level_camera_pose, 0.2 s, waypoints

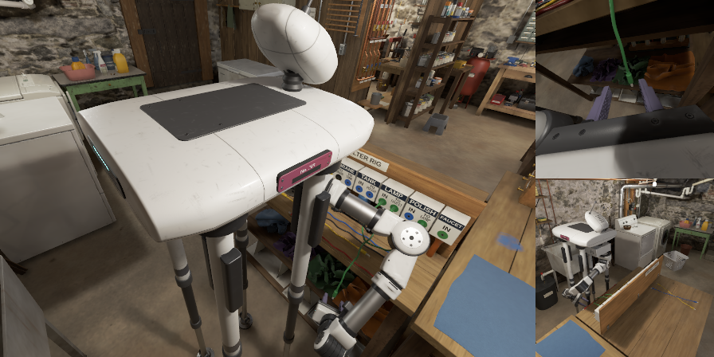R 265 857 453, 32 48 82, 90 13 -42, 48. Base. Camera 1625, 2 59 81, 100 -4 0
R566714363532548582590513458048 B500500500

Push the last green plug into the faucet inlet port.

R567720365532548581589512457048
